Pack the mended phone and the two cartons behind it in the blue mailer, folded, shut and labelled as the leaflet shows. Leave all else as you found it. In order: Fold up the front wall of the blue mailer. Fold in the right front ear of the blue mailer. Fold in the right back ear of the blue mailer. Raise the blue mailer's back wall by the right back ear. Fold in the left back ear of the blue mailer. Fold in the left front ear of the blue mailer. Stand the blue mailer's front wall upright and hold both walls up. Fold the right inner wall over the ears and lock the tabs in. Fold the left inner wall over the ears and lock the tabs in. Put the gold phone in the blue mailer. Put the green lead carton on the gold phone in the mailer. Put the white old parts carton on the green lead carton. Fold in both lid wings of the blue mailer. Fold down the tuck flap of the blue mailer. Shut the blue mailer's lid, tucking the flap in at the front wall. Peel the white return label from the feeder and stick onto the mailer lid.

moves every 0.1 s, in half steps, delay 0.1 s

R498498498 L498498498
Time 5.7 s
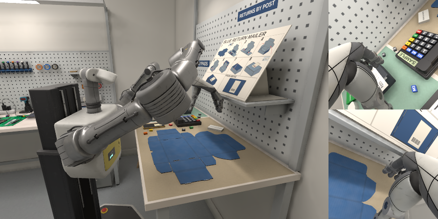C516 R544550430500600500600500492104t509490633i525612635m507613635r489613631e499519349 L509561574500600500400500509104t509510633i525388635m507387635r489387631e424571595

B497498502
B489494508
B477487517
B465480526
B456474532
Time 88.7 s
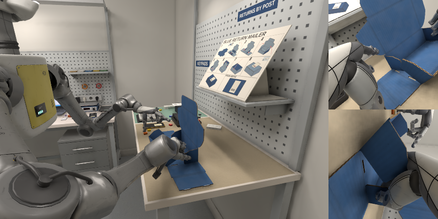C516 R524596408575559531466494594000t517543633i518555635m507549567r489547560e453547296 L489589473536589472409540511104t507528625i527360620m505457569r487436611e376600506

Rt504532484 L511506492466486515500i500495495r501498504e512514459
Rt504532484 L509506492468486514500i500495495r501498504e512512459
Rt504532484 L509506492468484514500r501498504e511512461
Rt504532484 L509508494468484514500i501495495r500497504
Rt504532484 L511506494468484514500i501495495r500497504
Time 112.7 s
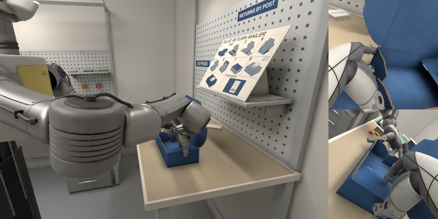C516 R518588409506599512480489597028t514521634i516583635m507547580r489543571e471522313 L507597455516556419404490474104t506536620i528363622m505457569r493423629e391597504

R499508506479500496500
R499508504479502496500
R498504502485502497500
hold
Ri500499499
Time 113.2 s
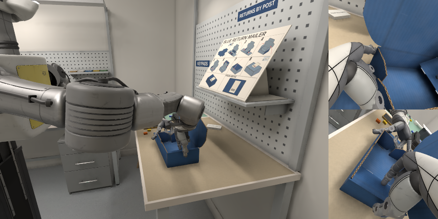C516 R518590410509600496481505598026t514521634i517579636m507547580r489543571e474519317 L507597455516556419404490474104t506536620i528363622m505457569r493423629e392597504

hold
R502502500t500501500
R502506500500498500500t501504500i500501500
R504512497498496498500t501505500
R504514497496496499500i500502500
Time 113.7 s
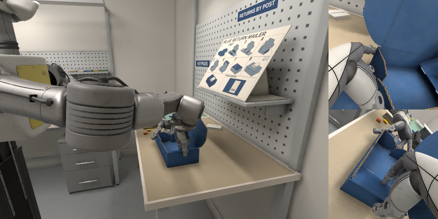C516 R518590410509600497480505598024t514523634i517580635m507547580r489543571e474519317 L507597455516556419404490474104t506536620i528363622m505457569r493423629e391597504

R504512497496496499500t501504500
R503510495498496500500
R503510493500496500500t501503500i500501501
R503510495500496500500t501503500i500501501
R503510495t501503500
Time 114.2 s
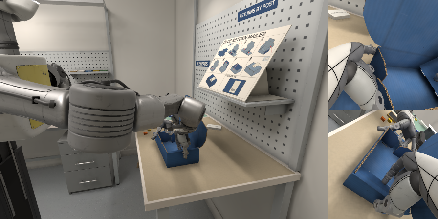C516 R519592408510599495477507597020t515528634i516583635m507547580r489543571e474520318 L507597455516556419404490474104t506536620i528363622m505457569r493423629e391597504

R501508496500496500500t501503500
R501508494502496502500t500503500
R501508494
R503508495504498501500t500502500
R503506495504498501500t500502500i500499500m500500501e500502500
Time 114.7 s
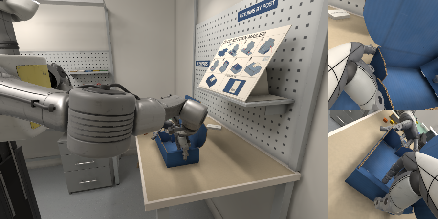C516 R519594408510600497474505596017t516533634i516584636m507547579r489543571e473522318 L507597455516556419404490474104t506536620i528363622m505457569r493423629e391597504

R503506495504498501500t500502500m500500501
R502506498504498501500t500502500
R502508498t500502500
R502508498502498502500t500505498i501492499m500499500r500500499
Rt500505498m500500499r500500498
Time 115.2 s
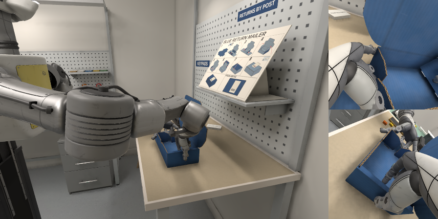C516 R519594407509600501472501596015t516534634i516584636m507547579r489543571e473523317 L507597455516556419404490474104t506536620i528363622m505457569r493423629e392596504

Rt500506498i501491499m500500498r500500497
Rt501508498
Rt501509498i501492499m500499498r500501498
Rt501511497i501492498m500499498r500501498
Rt501512497i501491499m500499498
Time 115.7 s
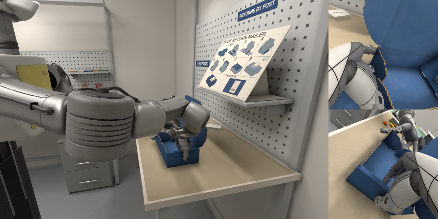C516 R519594407509600502472501596012t516535634i517578635m507548576r489544568e473523317 L507597455516556419404490474104t506536620i528363622m505457569r493423629e392596504

R502506498t501513496i501491498m500499498
Rt501514496i501491499r500500499
Rt501516495i501490498
Rt502517495i501489498m500499499r500500499
Rt502518494i501488497m500499499r500500499
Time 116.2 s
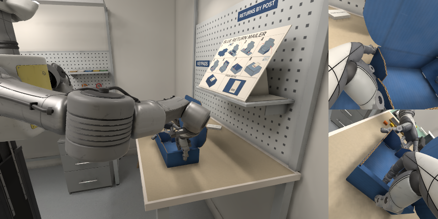C516 R519595407509600501472501596007t516537633i517574635m507548574r489544566e473523317 L507597455516556419404490474104t506536620i528363622m505457569r493423629e392596504

Rt502519493i501488497
Rt502520493i501489497
Rt502521492i501489497m500499500r500501499
Rt502522492i501489497
R498506502505500503500t502523491i501488496m500500499r500500499
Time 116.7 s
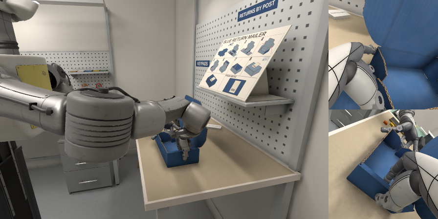C516 R519595407509600501472501596001t517540633i517568634m507548572r489545564e473523317 L507597455516556419404490474104t506536619i528363622m505457569r493423629e391596504

R498506502511500504500t502523490r500500499
R498506500517500505500t502524490i502488496
R498504500520498506500t502525489i502487496r500500499
R498504502518498507500t502525489i502486496
R498506502518498507500t502526488i502486495m500500499
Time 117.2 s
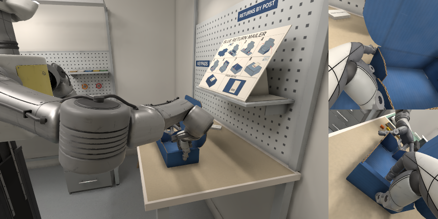C516 R520595406506599512471490595000t517542633i517567633m507548571r489545563e471527314 L507597455516556419404490474104t506536619i528363622m505457569r493423629e391596504

R498506502518500507500t503527487i503485494r500501499
R499506504518500507500t503528487i503484494
R497506505513498506500t503528486i503483493r500501499
Rt503529486i503481493m500499499
R497504507502500502500t503529485i502480492r500500499
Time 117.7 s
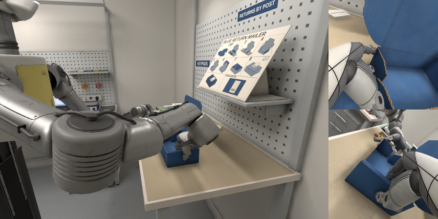C516 R520595406502597524471477593000t517543632i518567634m507549570r489546562e469532312 L507597455516557419404490474104t506536620i528363622m505457569r493423629e391596504

Rt503530484i502479491
R496504509496500501500t504531484m500499499r500500499
R496504509489500498500t503531484
R496504511487500496500t503531484m500499499
R496504511485502497500t503531484i503484493e511476512
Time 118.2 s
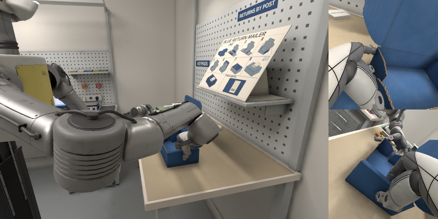C516 R520595406504598519471483594000t518544632i517563633m507549568r489546561e470530313 L507597455516557419404490474104t506536619i528363622m505457569r493423629e391596504

R496504511485502497500t503531484e511476514
R496504511485502497500t503531484e511480516
R494504511485500497500t503530484e509482515
R494504511483500495500t503530484
Rt503530484
